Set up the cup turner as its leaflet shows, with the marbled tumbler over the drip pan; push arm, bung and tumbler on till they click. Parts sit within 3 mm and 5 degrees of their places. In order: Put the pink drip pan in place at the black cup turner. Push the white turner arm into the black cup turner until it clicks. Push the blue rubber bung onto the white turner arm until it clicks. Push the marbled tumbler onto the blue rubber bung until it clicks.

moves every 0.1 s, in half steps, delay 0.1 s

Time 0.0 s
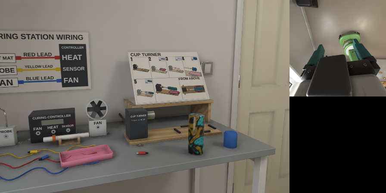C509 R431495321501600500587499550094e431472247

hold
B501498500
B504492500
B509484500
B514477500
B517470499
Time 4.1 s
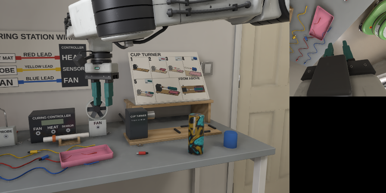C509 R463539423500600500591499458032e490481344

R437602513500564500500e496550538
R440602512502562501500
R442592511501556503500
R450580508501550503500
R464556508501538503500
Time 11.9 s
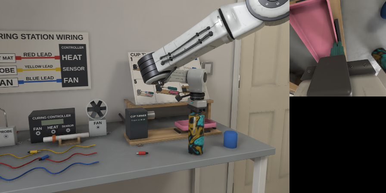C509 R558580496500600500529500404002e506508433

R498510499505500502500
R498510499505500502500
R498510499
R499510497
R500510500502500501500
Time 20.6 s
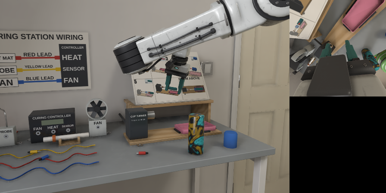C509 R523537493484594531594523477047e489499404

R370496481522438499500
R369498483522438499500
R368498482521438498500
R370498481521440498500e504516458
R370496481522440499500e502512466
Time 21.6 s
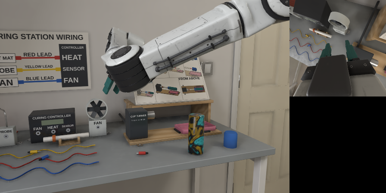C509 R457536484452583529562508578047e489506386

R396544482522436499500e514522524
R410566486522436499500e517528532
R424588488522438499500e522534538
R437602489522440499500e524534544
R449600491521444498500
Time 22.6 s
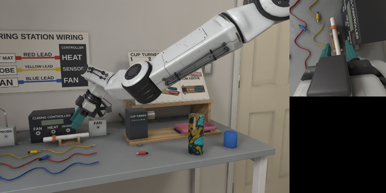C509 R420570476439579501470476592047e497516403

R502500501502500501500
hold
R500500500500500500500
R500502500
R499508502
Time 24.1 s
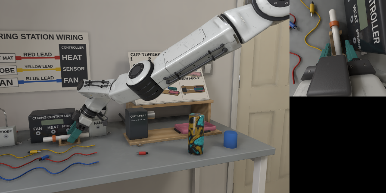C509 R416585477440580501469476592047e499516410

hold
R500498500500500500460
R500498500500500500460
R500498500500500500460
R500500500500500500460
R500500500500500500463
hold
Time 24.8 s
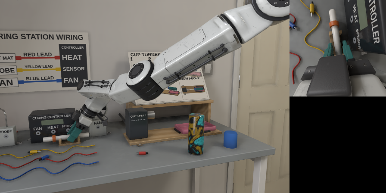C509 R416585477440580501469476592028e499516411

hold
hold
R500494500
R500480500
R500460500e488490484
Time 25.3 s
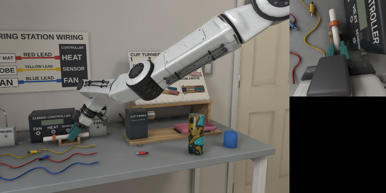C509 R416584477440580501469476592019e499516410

R500430500
R501404498
R501384498
R500376500
R504370502e473454488
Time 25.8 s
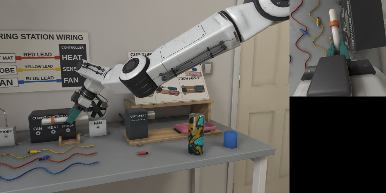C509 R416558477440580501470475592019e494511404

R520382505e475456491
R556412512496500498500
R593450522494500499500
R615478527494500499500
R624494527495500498500e512520512
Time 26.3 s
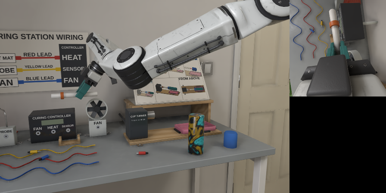C509 R430539480440580500470478593019e491506402

R627502528495500498500e513518519
R627502528493500497500e517516530
R627502528493500497500e520516538
R627502528493500497500e521510542
R629500529495500498500e499470546
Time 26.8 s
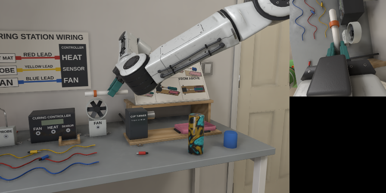C509 R466539488442581495470484594019e496512410

R629500529495500498500e479422552
R626502528492500499500e480402564
R626502526493500497500e499410576
R626500526493500497500e517424584
R626502528495500496500e533438589
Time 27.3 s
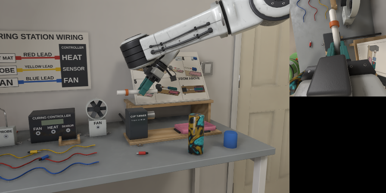C509 R499539495442581491471490595019e495491427

R627508528495500496500e544454588
R626520528495500498500e557468589
R618542526493500497500e565472586
R608562524493500497500e571472582
R597578519495500498500e573482572
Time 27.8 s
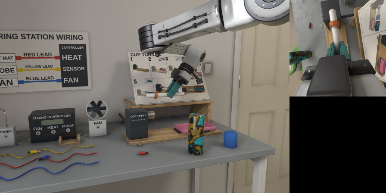C509 R530547502444581486471496596019e510482449

R575586514495500498500e568514554
R533580504e537534521
R496564494497502497500e506534496
R474536489e485516485
R472512490
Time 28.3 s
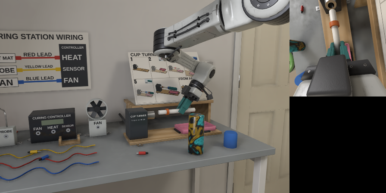C509 R537565502445582483471500596019e518487455

R483502494
hold
hold
hold
R499498497
R495498496500498500500
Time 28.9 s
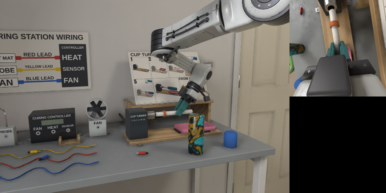C509 R535566502445582484471500596019e516487454

R494498495498498499500
R491498496
R489498495
R489500495
R489500495
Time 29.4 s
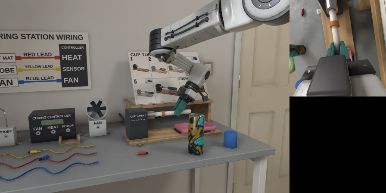C509 R533565501446582483471501596019e515487453

R488498497
R488498497
R488498497
R489498495
R489498495
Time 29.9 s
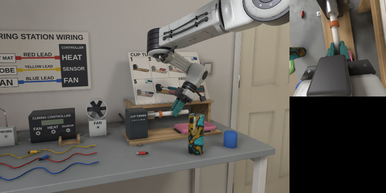C509 R530566500446582483471501596019e513487451

R489498495
R486498496
R485498495
R485498495
R485500495
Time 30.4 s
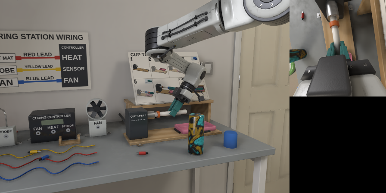C509 R528565499446583483471501596019e511486449

R483500494
R479500493e495492498
R477500492
R479500493
R479500493
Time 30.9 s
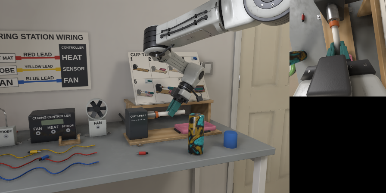C509 R525565498446583483471501596019e509485448

R478498495
R478498495
R475500493
R500500500499500502500
R500500500
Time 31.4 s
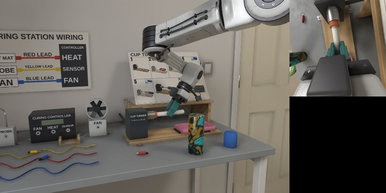C509 R524565498447583483471501596019e509485447

hold
R495498498499498502500
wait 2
R498498499500498504500
R502500501
hold
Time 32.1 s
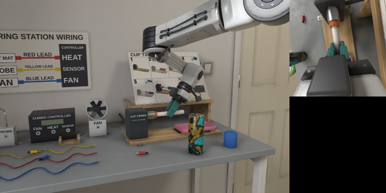C509 R524566498446582483471501596019e509486448

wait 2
R503498499500500500540
R503496499500500500540
R503498499500500500540
R503498499500500500540
R502498501499500502540
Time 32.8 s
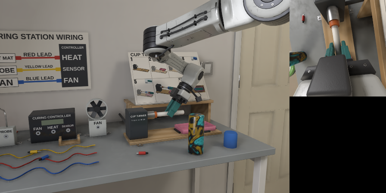C509 R525566498446582483471500596034e509486448

R500498500499498502540
R500500500500498500537
R500500500
hold
hold
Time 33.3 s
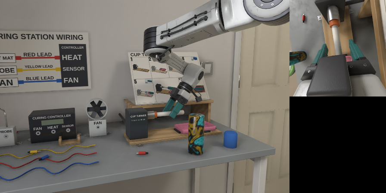C509 R525566498445582482470501595079e510486448

hold
hold
R504492500
R510482502
R523464503500502500500
R539446502500506500500e507470514
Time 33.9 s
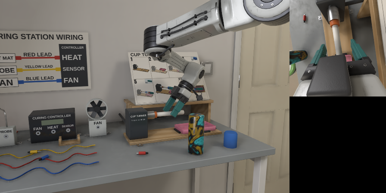C509 R527562499445582483470501596080e510484449

R560444488500512500500e511454520
R583462462499522497500e510454517
R593482443499530497500e510474513
R597492436500534496500e517488516
R597496434500536496500e525490522
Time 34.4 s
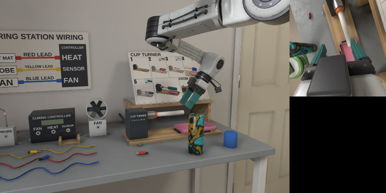C509 R548553489445583495492500600080e513476453

R598496432497536497500e542482534
R597500434497536497500e551490538
R597510434498536495500e555506538
R597524436500536496500e564528537
R593540439500536496500e570542535
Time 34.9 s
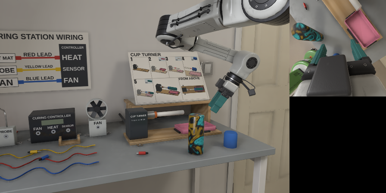C509 R571554473448585511522501598080e523474461

R584554445498536495500e568550528
R569558454497532497500e563550521
R552550466499524497500e553540515
R535536476501516498500
R519520487501510498500
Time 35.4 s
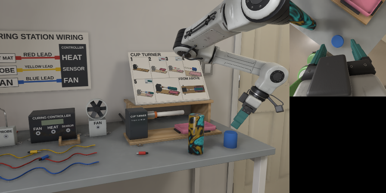C509 R589567461455586524548501588080e540486468

hold
R501502498
R500500500
hold
hold
R495508502
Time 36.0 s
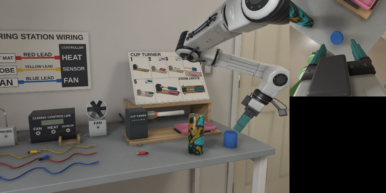C509 R591569460456586525550500586080e543488468

R489520504
R481536509
R473548512498498499500e481512489
R473548512
R478542510
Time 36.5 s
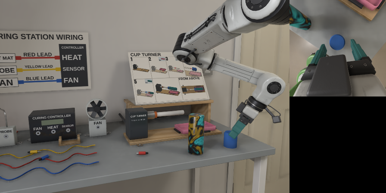C509 R586577462456587524549501587080e540491466

R483534508
R489524506
R495512502
hold
hold
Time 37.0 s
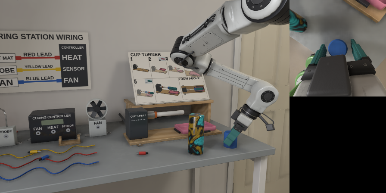C509 R583584464456587524549501587080e537494464

R500498500500500500460
R500498500500500500460
R500498500500500500460
hold
R500500500500500500460
R500500500500500500460
R500500500500500500460
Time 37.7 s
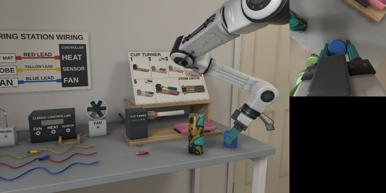C509 R583584464457587524549501587053e537494464

R500500500500500500490
R500498500500502500490
R500486500497504501490
R500472500493506501500e495474506
R499458506481516503500e490456509
R495454515470528504500e486446507
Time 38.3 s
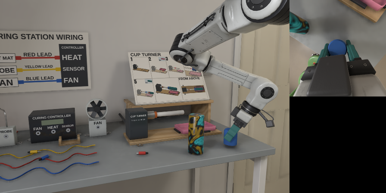C509 R583580464457587522553504585053e536491465

R488466527458536505500e485446504
R483482534454540506500e486454502
R481490538452544505500
R480492539451546507500
R478492539451544507500
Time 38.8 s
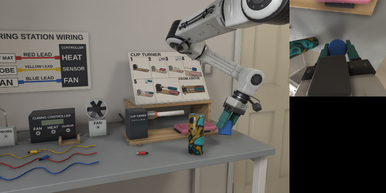C509 R579573473457590500579538548053e533478466

R478490539452544505500
R478488539452546505500
R478488540451546507500
R478490540453546507500e537496516
R476488540453544507500e541498516
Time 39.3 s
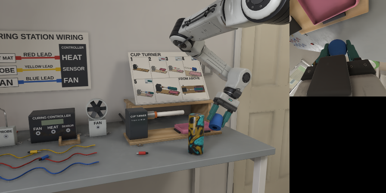C509 R573571484448583480586551493053e539477469

R478486540451544507500e544504515
R478486540451546507500e546506514
R477488542452546505500e549508513
R476484544452546505500
R476486544451546507500
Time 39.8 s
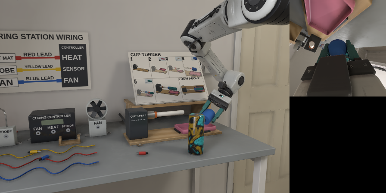C509 R566567495434569470570540440053e551478473

R479488543451546507500
R478486545453546507500
R473486545454544506500
R465492535458538505500
R456498524467532505500
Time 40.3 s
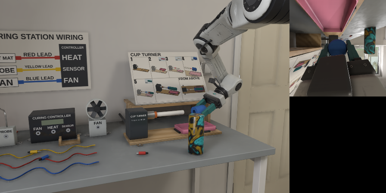C509 R560564505421554472541512409053e562481474

R457504509481520503500
R466506498493508501500e485496500
R480504495e491494500
hold
hold
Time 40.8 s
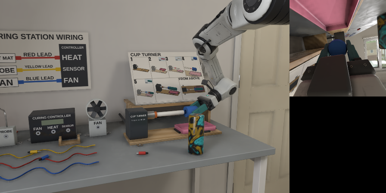C509 R552565507417549475529501404053e561482474

hold
R501500498498500499500
hold
R498498499
R495498498
R493500497499500497500
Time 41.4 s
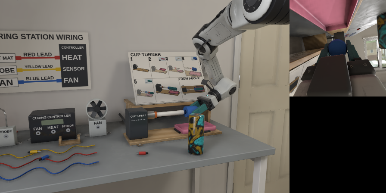C509 R552565507417549475529500404053e561482474

R491500496
R489498495
R488498497
R488500497
R488500497
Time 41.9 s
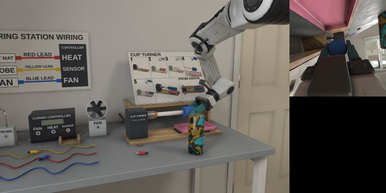C509 R549566505417550474529499404053e558481474

R489498495
R488498497
R488498497
R489500495
R491500496
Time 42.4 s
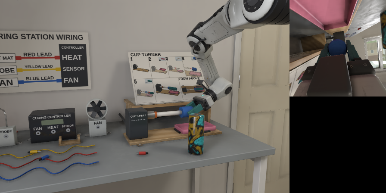C509 R546566505417550474529500404053e555480473

R490500498
R488498497
R489498495
R489500495
R491500496
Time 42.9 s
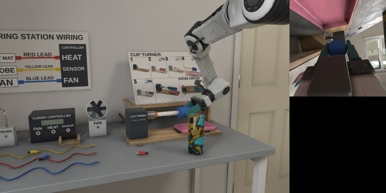C509 R543566504417550475529500404053e552479473

R491500496
R488498497
R488498497
R488498497
R487500494
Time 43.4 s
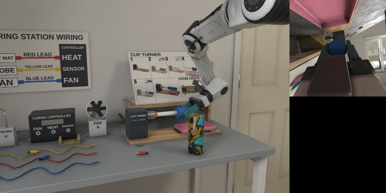C509 R541566503417550475529500404053e551479472

R500498500500500500500
hold
R500500500
hold
hold
hold
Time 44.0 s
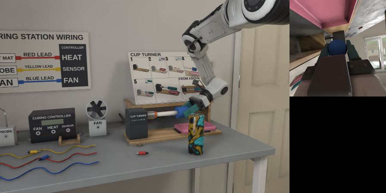C509 R541566503417550475529500404053e550479472

hold
R500500500
R502500501
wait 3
R503498499
R504500500
hold
hold
R506498501500500500500
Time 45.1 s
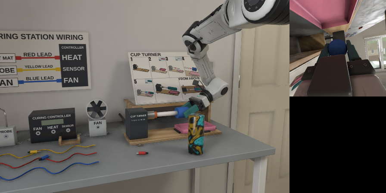C509 R541566503417550475529500404053e551479472

hold
R500500500
hold
hold
hold
R502498501500500500533
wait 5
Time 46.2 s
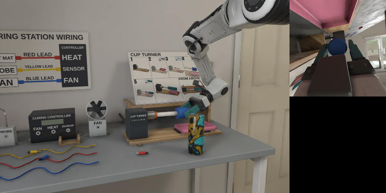C509 R541566503417550475529499404076e551480472

hold
hold
hold
hold
Re487512494
Re480520491
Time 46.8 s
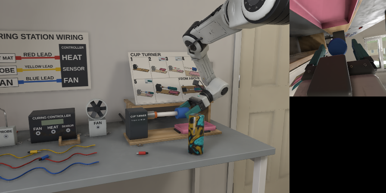C509 R541566503417550475529500404086e551480472

R504496500
R518484504
R533462508501502498500
R547436508500502491500
R543424497497506477500
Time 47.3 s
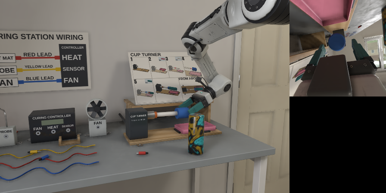C509 R547558505418552475528499404086e549477472

R521430477495514456500
R499444458493520442500
R489458447492522435500
R488472440491522432500
R484486432491522432500e366484398
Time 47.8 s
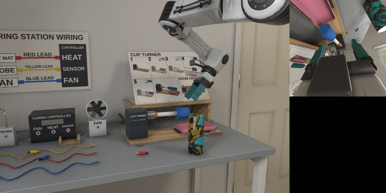C509 R549545494450585483507484401086e519461458

R485496425491522432500e372514384
R485502421493522433500e378540367
R483504420493522433500
R485504421491522432500
R486508419491522432500
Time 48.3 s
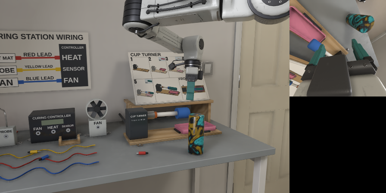C509 R545544476497598482479482404086e494466432

R484508418491522432500
R484508423492520435500
R485508430493520442500
R489508440493516451500e497554429
R493506457496512465500
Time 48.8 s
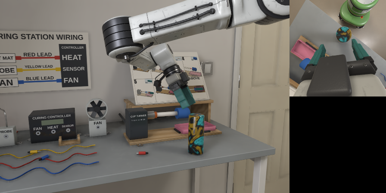C509 R541546455549582471453497412086e484489395

R495502476497508481500
R498500490497504492500
hold
hold
hold
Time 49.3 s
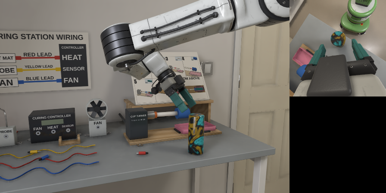C509 R540547452556577468450500414086e484492393

hold
hold
R496500498
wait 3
R503508497
R507520494
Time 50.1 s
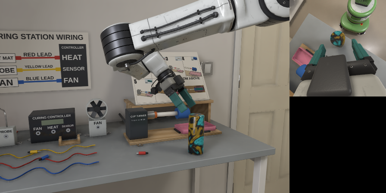C509 R540547452556577468450500414086e484492392

R513542490
R517558490
R521568487e511534494
R522568486e511532494
R521558487e511530494
